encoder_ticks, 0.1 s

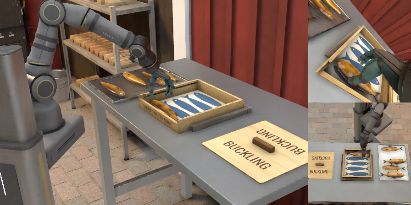R joints 30 15 -40 111 34 35 -43, 273 -382 928, -10 12 -99, 67 -73 -15, 54, tips 13 6 105, 18 72 105, 3 72 106. Torso joints 499. Base. Camera -1083 -807 1525, 87 29 -41, 29 -96 -5
2385,2223,1594,3306,2434,2443,1560,54,13,6,105,18,72,105,3,72,106,499,0,0,2048

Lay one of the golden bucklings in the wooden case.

2390,2229,1599,3307,2443,2438,1552,54,13,6,105,18,73,106,4,72,106,499,0,0,2048
